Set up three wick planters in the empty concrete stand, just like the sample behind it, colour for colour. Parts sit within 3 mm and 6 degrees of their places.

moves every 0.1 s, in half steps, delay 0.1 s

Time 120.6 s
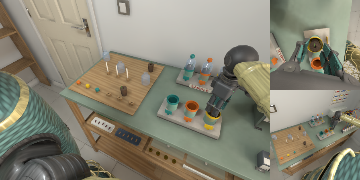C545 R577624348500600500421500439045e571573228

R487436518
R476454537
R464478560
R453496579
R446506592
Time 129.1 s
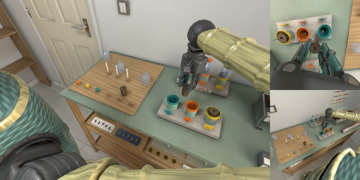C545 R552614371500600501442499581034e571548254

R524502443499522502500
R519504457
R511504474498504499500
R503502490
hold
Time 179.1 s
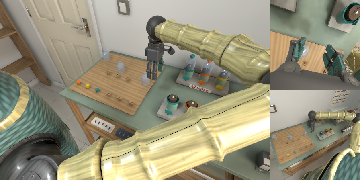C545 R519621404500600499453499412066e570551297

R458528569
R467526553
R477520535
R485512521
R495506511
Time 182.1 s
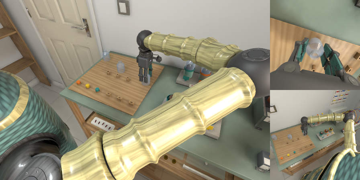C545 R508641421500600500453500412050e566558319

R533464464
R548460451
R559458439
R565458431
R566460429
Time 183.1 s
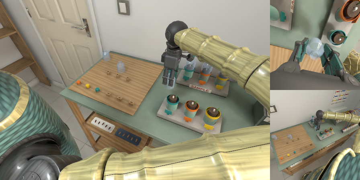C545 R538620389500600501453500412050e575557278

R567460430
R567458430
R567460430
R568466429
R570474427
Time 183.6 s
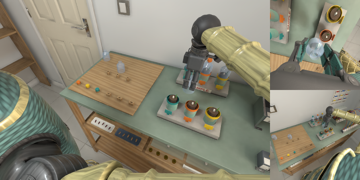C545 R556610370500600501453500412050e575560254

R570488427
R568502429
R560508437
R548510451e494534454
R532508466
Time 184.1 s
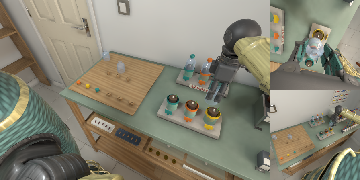C545 R574609352500600501453500412050e572567234

R520506480
hold
hold
R499498502
hold
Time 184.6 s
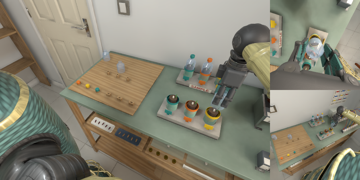C545 R577610348500600500453500412050e571571230

hold
hold
hold
hold
hold
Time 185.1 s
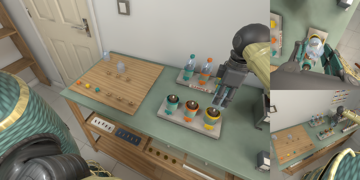C545 R578610348500600500453500412050e571571230

R496508502
R495518504500500497500
R498534503
R498546503
R497544500
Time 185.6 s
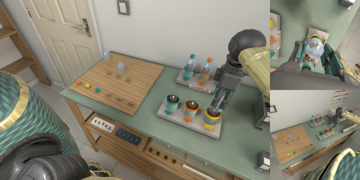C545 R577614348501600500453500412050e572572230

R498534499
R498524499
R499518502
R499512502
R500508500
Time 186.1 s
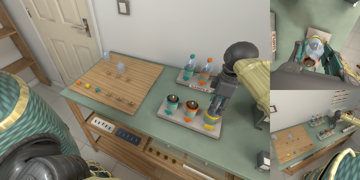C545 R577623349501600500453500412050e572574229

R498504499
hold
hold
hold
R499500502500500500510
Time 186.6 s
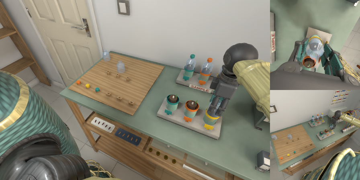C545 R577624348501600500453501412050e572574229

R499500502500500500509
hold
hold
R498494499
R498484499
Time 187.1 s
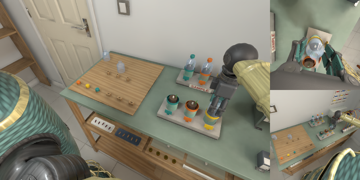C545 R577624348501600500453500412059e572574229

R497464500
R499442502
R495430507
R487428511
R474444523
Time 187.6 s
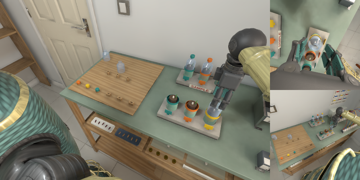C545 R576611349501600500453501412059e572571230

R458470541
R442494557e511478557
R428506569
R419514575
R417514578
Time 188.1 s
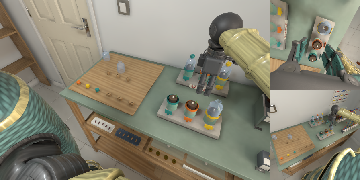C545 R563607363501600500453500412059e574564242

R417514578502500501503
R418514577
R418514577
R417514578e495478600
R418514579e492482600
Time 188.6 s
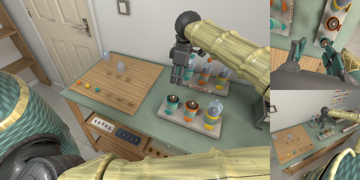C545 R541611383501600500453500412062e574554266

R420516578e488482599
R420514578502500501503e482480600
R418514577e478484602
R417514578
R418514577
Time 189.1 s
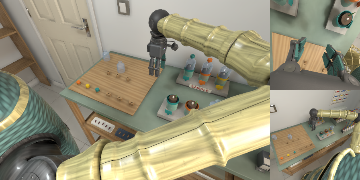C545 R521614402501600499453500412065e570549293

R418516577
R420514578
R418514579
R420514578e454502598
R420516578e451506595
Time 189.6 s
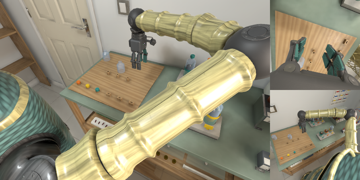C545 R500618423501600499453500412065e560545321

R420516578e446504592
R420516578e443506590
R421518576
R428522569
R439528557
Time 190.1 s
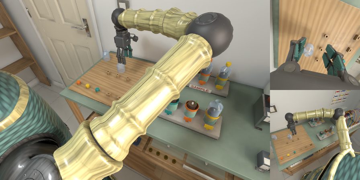C545 R476623446501600499453499412065e545547346

R457526543
R473520527
R487510515
hold
R499500502
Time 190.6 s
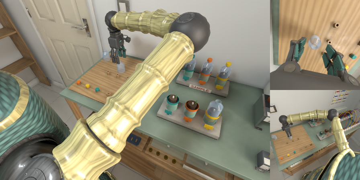C545 R468628454501600499453500412065e536550358

hold
hold
hold
hold
hold
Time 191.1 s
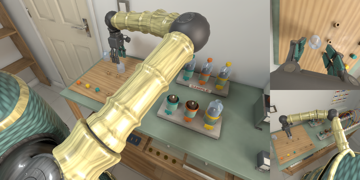C545 R468628454500600500453500412065e536550358

R503506500
R503516500
R503532500
R500544500
R500548500
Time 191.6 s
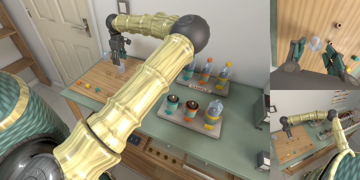C545 R468632454501600500453500412065e537552358

R500542500
R500528500
R498518499
hold
hold
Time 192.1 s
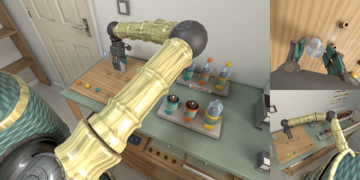C545 R468642454501600500453500412065e537556360

hold
R500500500502500501481
hold
hold
hold
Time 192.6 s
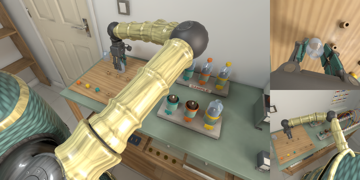C545 R468642454500600500453500412049e538557360

hold
hold
R503492495
R510484490
R522472476
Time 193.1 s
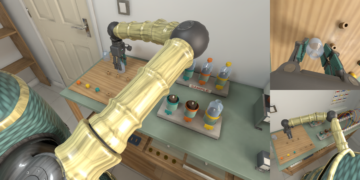C545 R469641454500600500453500412049e538556359

R535466461
R552464444
R565466433497500500500
R570468427e558490419
R571468425
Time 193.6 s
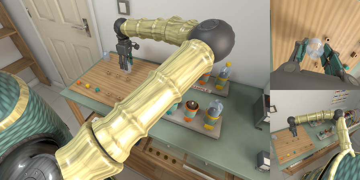C545 R480633442500600501453501412049e548551346

R574468425
R574468425
R572470424
R572470424
R572470424
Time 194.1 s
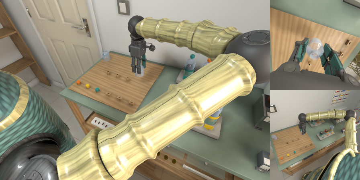C545 R501624419500600500453500412049e561548321

R572468424e535504400
R572470424e532510400
R574470425
R574468425
R572468424
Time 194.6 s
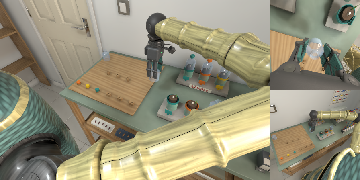C545 R520616399500600501453500412049e570549293

R572470424
R572472424
R574474425e509526405
R574478425
R575488423
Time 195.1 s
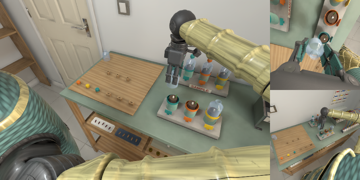C545 R537609380500600501453500412049e574553266

R572500424
R562508434
R550510447
R534508466
R521506478
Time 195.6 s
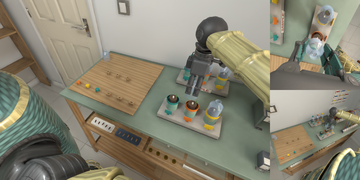C545 R555609362500600501453500412049e573562244

R509502491
hold
R499498502
hold
hold
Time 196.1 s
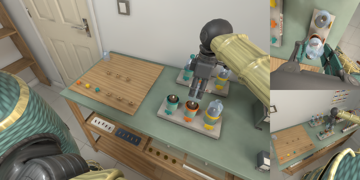C545 R558610359500600500453500412049e573563241

hold
hold
hold
R498508499
R500520500501500498500
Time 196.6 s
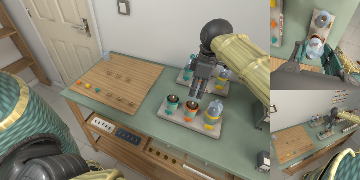C545 R558610359500600500453500412049e573563241

R500536500
R500546500
R498544499e504522498
R497534500
R497524500
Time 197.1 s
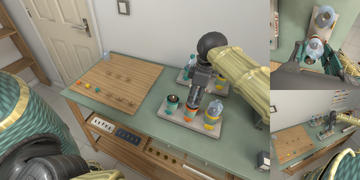C545 R558620359501600500453501412049e574567240

R500516500
R500512500
R500510500
hold
hold
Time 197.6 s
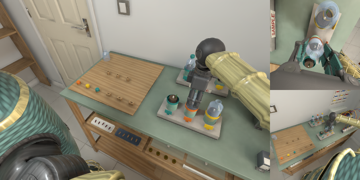C545 R558624359501600500453501412049e574569240

R497502500500500500510
hold
hold
hold
R500496500
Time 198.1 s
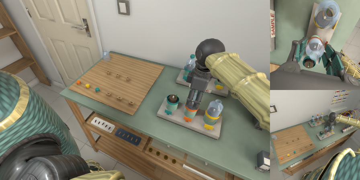C545 R558624359501600501453501412059e574569240

R500488500
R499474502
R499452502
R496434502
R490428507
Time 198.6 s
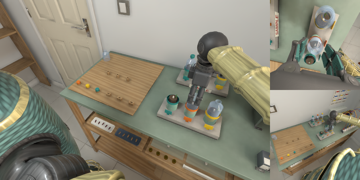C545 R558617359501600501453501412059e574567240

R483434517
R469458537
R450484555
R434502571e505470582
R426510580
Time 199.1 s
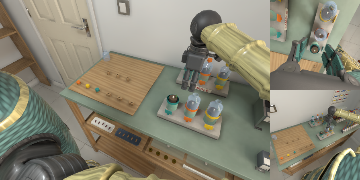C545 R550606368501600501453501412059e573558249

R423512583
R422512584502500501503
R422512584502500501503
R425512584e487478604
R424512586e483482606
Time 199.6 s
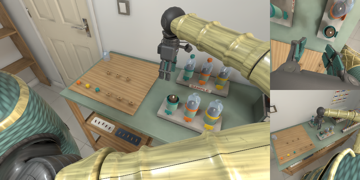C545 R531609388501600500453500412062e572549276

R422514584e477484607
R422512584e471482605
R423512583e468486603
R423512583503500500503e464488602
R425512584e461494602
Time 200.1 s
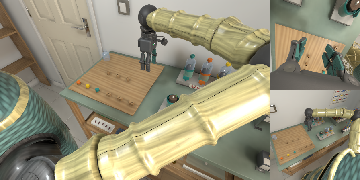C545 R509612413500600500453500412062e566545305

R424512586
R422512584
R423512583
R425512584
R424512586502500501500
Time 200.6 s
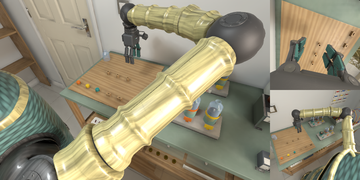C545 R489616435501600500453500412065e553543332

R424512586
R425512584
R423512583
R423512583
R424512586
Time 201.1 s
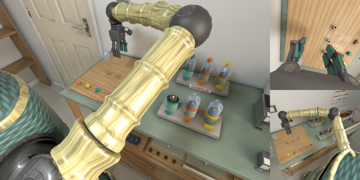C545 R468619458500600499453500412065e535545356

R425512584
R425512584
R427514585
R429520582
R438526569
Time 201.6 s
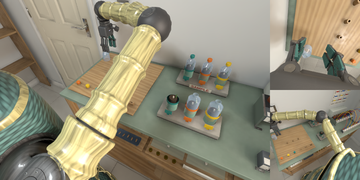C545 R448623481500600499453499412065e512551377

R452528554
R469522537
R484514523
R495506511
hold
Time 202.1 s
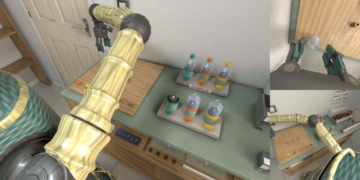C545 R438628492500600500453500412065e497558387

hold
R502500501500500500500
hold
R500500500
hold
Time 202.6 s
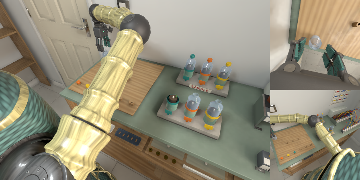C545 R438629492500600500453500412065e496559387

hold
hold
R500506500
R501516498
R501532498
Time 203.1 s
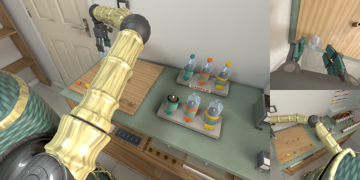C545 R438629492500600500453500412065e496559387

R500544500
R497546500
R497538500
R500528500
R501518498
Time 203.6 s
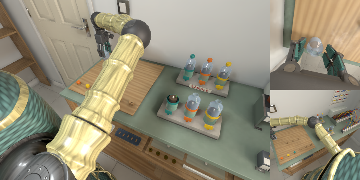C545 R438640492500600500453500412065e497564389

hold
R500500500
hold
R500500500500500500481
hold
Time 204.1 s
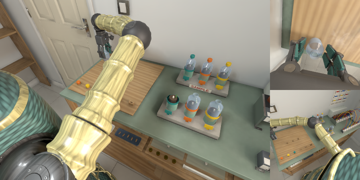C545 R438642492500600500453500412065e497565389

hold
hold
hold
hold
R503492495
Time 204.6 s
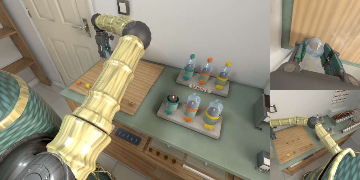C545 R438642492500600500453500412049e497565389

R509484487
R523472472
R536466457
R550466440
R561472425
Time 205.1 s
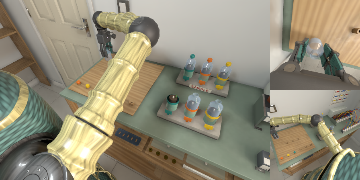C545 R443637486500600500453501412049e504560384

R567476417
R569478417
R568478416
R569480414
R571478415
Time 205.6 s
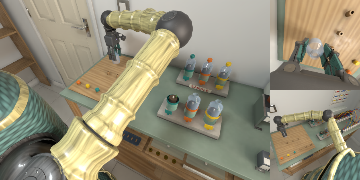C545 R462630463500600501453501412049e527551367

R571480415
R569480417
R568480416
R568478416
R569478414
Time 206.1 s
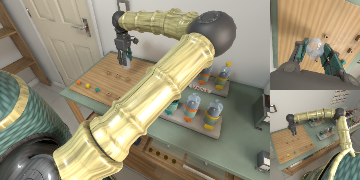C545 R480624440500600501453501412049e546546345

R571480415
R569478417e553502405
R568478416497500500500
R568480416
R569478417
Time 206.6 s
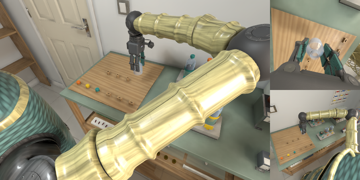C545 R499619417500600501453501412049e561545319

R569478417
R569480417
R569480414
R569478414e525522393
R569478417
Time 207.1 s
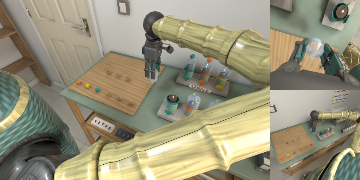C545 R517613395500600501453501412049e570546290

R569480417
R565482419
R557488428
R548498443
R532502462
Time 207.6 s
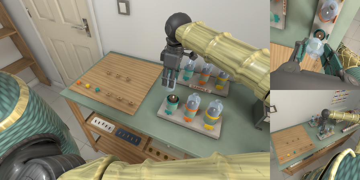C545 R534609374500600501453501412049e573553262

R520504475
R508502489
R503500495
R499500502
hold
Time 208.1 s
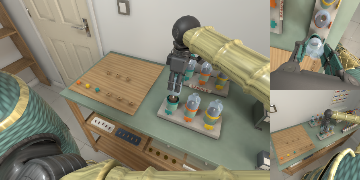C545 R538610369500600500453500412049e574556255

hold
hold
hold
hold
hold
